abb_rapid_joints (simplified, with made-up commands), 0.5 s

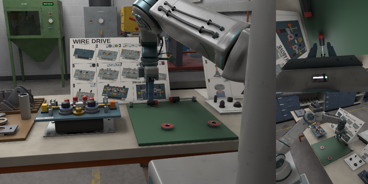R joints -29 67 -48 60 47 70 78, 722 95 54, 0 0 -100, -100 3 0, 34. Torso joints 541. Base. Camera -304 320 358, 95 -17 -27, -17 -98 -1
MoveAbsJ [-29.1,67.3,-47.9,60.2,46.7,69.9,77.8], v10, fine, tool0;
g_MoveTo 33.9;
Set_torso [540.7];
Set_base [0.0,0.0,0.0];

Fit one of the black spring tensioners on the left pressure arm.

MoveAbsJ [-28.8,69.1,-46.9,60.3,47.4,67.9,78.0], v50, fine, tool0;
